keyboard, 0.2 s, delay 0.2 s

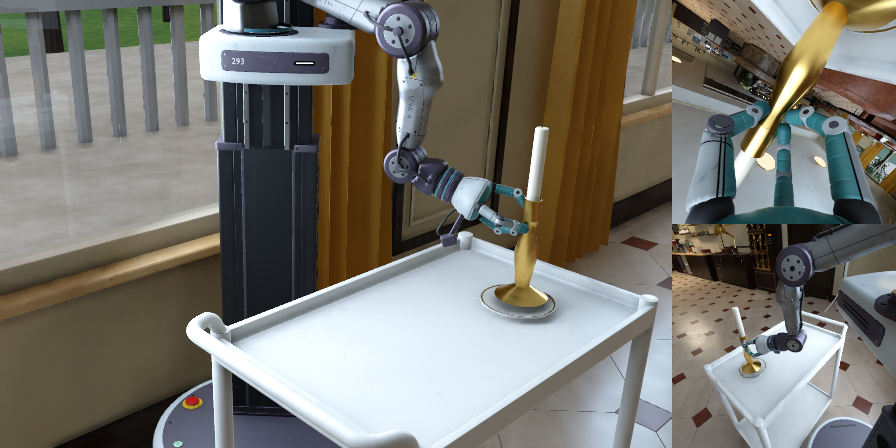R 326 445 1184, 85 34 -39, 40 7 92, 16, tips 0 -23 124, 8 5 118, -10 6 120. Camera 1302, 1 36 93, 100 -2 0

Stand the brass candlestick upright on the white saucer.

> f4 x14
